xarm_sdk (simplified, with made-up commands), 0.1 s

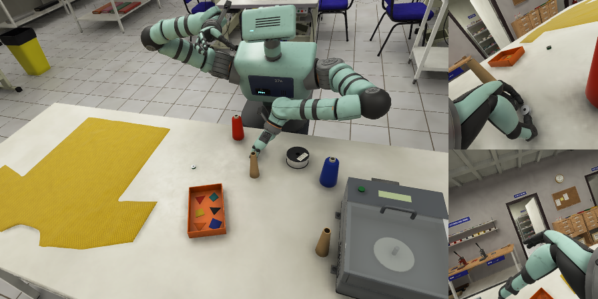R 483 -80 1240, 59 76 -27, 80 -54 26, 81, tips 13 -10 103, 18 89 104, 3 90 105. L 458 1 810, -7 -31 -95, -98 21 0, 15, tips 13 -19 90, 14 -57 90, 5 -37 61. Camera 1198 223 1563, -67 -31 -68, -33 94 -11
right.set_servo_cartesian([483.1, -79.7, 1240.2, 136.0, -67.8, 98.0])
right.set_gripper_position(850)
right.move_thumb(12.6, -10.3, 103.3)
right.move_index(17.8, 89.0, 104.3)
right.move_middle(3.4, 89.6, 105.3)
left.set_servo_cartesian([458.1, 0.5, 809.9, 179.9, -18.3, -101.9])
left.set_gripper_position(157)
left.move_thumb(13.5, -19.3, 89.9)
left.move_index(14.5, -56.8, 90.1)
left.move_middle(5.3, -36.6, 61.1)

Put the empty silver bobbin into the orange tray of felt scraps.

right.set_servo_cartesian([482.9, -79.5, 1240.3, 135.9, -67.8, 98.1])
left.set_servo_cartesian([457.1, -0.5, 805.5, 179.8, -18.3, -102.0])
left.set_gripper_position(205)
left.move_thumb(13.2, -17.1, 90.8)
left.move_index(13.2, -61.7, 91.4)
left.move_middle(4.8, -36.6, 62.2)
